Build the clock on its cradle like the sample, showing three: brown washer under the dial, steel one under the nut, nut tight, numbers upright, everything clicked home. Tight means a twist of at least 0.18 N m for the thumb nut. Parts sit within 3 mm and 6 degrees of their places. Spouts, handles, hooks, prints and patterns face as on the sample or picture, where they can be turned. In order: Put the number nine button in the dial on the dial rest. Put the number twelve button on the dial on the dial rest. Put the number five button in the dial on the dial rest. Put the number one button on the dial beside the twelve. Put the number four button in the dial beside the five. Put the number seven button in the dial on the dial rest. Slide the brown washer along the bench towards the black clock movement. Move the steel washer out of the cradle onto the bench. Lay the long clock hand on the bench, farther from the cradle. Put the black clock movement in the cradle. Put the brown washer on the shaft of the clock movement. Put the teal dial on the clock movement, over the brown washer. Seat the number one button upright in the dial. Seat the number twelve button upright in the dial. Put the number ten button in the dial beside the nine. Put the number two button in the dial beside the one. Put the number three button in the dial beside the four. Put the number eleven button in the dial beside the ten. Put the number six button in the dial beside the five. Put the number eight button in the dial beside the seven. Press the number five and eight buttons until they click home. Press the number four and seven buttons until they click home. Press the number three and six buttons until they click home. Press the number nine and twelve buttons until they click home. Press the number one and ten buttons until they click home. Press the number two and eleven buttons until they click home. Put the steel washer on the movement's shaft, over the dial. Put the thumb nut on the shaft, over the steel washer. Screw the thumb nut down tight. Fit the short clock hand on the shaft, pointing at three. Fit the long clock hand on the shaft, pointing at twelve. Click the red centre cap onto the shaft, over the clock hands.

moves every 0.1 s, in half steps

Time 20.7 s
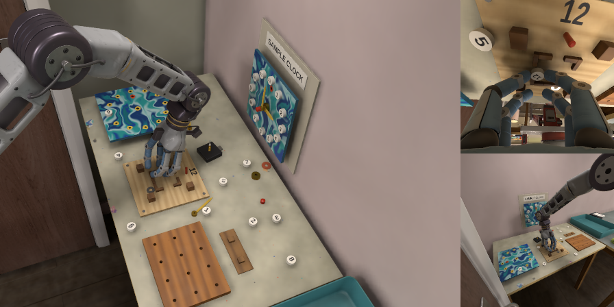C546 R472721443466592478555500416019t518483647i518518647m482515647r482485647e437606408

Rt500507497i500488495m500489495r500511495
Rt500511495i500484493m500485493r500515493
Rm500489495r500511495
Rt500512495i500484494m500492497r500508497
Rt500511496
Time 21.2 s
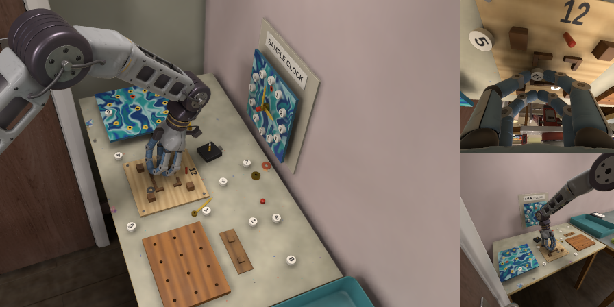C546 R472721443466592478555500416016t518484646i518517646m482506643r482494643e437606408

hold
hold
R500486500500504500500
R498474506500506500500
R488468532501514498500
R473472565499520496500
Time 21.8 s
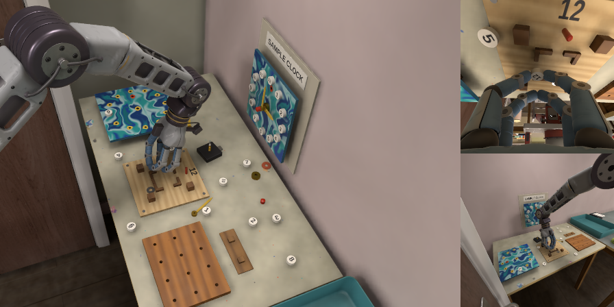C546 R472718444466592479552500415016t518484646i518517646m482506643r482494643e436604408

R459476594499528496500
R452480610501534496500
R447484619503538497500
R446482621503540497500
R446484621503542497500
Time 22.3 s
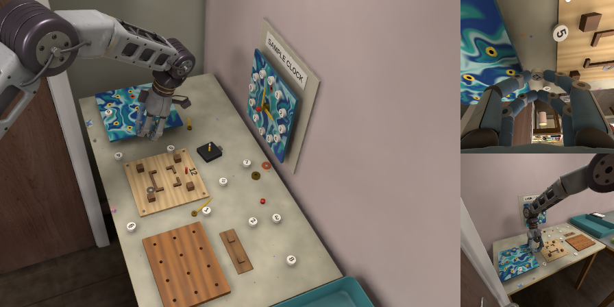C546 R460712473465593491524499403016t518484646i518517646m482506643r482494643e428606417

R447484619503544499500
R447484619502542501500
R449486620501542503500
R446486621501540503500
R447484617503538503500
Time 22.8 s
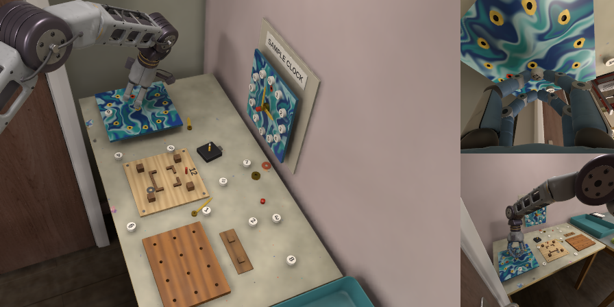C546 R447708503464593504488500401016t518484646i518517646m482506643r482494643e421614428

R453488607503534503500
R462494591501528503500
R473506563501518503500
R484514535501512503500
R494512513
